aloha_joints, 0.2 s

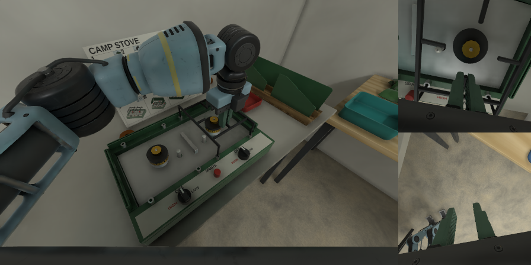R joints 121 74 -76 65 -97 108 2, 464 -646 1049, 0 0 -100, -22 -98 0, 28. L joints 118 -3 -83 70 90 -96 -72, 513 -76 992, 0 -1 -100, 59 -81 1, 5. Torso joints 417. Base. Head 0 49. Camera 187 0 1320, 65 0 -76, 0 -100 0
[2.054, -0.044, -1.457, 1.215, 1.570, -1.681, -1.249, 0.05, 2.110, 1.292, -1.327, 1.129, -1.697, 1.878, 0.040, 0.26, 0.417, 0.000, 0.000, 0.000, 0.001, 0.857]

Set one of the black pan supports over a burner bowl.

[2.038, -0.043, -1.465, 1.221, 1.556, -1.669, -1.245, 0.00, 2.110, 1.292, -1.327, 1.130, -1.697, 1.878, 0.040, 0.26, 0.417, 0.000, 0.000, 0.000, 0.003, 0.856]
